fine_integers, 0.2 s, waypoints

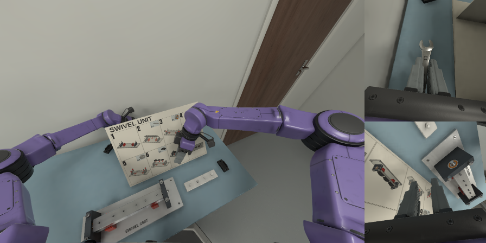R 386 21 1010, -24 33 -91, -96 2 26, 24. L 620 234 922, 28 -68 -68, -92 -39 0, 13. Base. Camera 131 1 1481, 71 1 -71, 1 -100 0
38602,2066,100983,-20644,22031,6475,2393,61989,23389,92239,21101,-14029,9192,1290,0,0,0

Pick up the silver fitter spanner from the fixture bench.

38599,2082,100978,-20765,21999,6303,2393,61351,24761,93837,21704,-13616,9195,99,-4,0,-1
